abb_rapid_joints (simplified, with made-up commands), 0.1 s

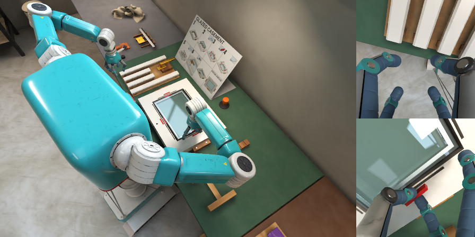R joints 51 48 -63 122 -119 92 -7, 366 -185 76, 10 0 -100, -8 -100 -1, 0, tips 0 -7 122, 76 0 121, 0 7 122, -76 0 122. L joints 32 92 -52 133 -102 71 11, 293 388 105, 1 -1 -100, 75 -66 1, 58, tips 0 36 123, 35 0 123, 0 -36 123, -35 0 123. Torso joints 535. Base. Camera -37 -491 967, 36 39 -85, 74 -67 1
T_ROB_R: MoveAbsJ [50.5,48.3,-62.8,122.0,-119.4,91.8,-6.8], v10, fine, tool0;
T_ROB_R: g_MoveTo 0.1;
T_ROB_R: Set_thumb [0.0,-6.9,122.1];
T_ROB_R: Set_index [75.6,0.0,121.3];
T_ROB_R: Set_middle [0.0,6.6,122.0];
T_ROB_R: Set_ring [-76.4,0.0,121.6];
T_ROB_L: MoveAbsJ [32.4,92.2,-51.8,133.3,-101.9,71.1,10.8], v10, fine, tool0;
T_ROB_L: g_MoveTo 58.0;
T_ROB_L: Set_thumb [0.0,35.7,123.0];
T_ROB_L: Set_index [35.1,0.0,123.3];
T_ROB_L: Set_middle [0.0,-35.7,123.4];
T_ROB_L: Set_ring [-35.2,0.0,123.4];
Set_torso [535.1];
Set_base [0.0,0.0,0.0];

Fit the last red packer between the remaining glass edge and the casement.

T_ROB_R: MoveAbsJ [49.8,46.2,-61.9,118.2,-116.4,92.6,-3.1], v200, fine, tool0;
T_ROB_R: g_MoveTo 0.0;
T_ROB_R: Set_thumb [0.0,2.6,116.0];
T_ROB_R: Set_index [75.3,0.0,121.5];
T_ROB_R: Set_middle [0.0,-7.7,113.0];
T_ROB_R: Set_ring [-76.3,0.0,121.7];
T_ROB_L: g_MoveTo 57.9;
T_ROB_L: Set_thumb [0.0,35.4,123.7];
T_ROB_L: Set_index [35.4,0.0,123.3];
T_ROB_L: Set_middle [0.0,-35.2,123.5];
T_ROB_L: Set_ring [-35.6,0.0,123.5];
Set_base [0.1,0.0,0.0];
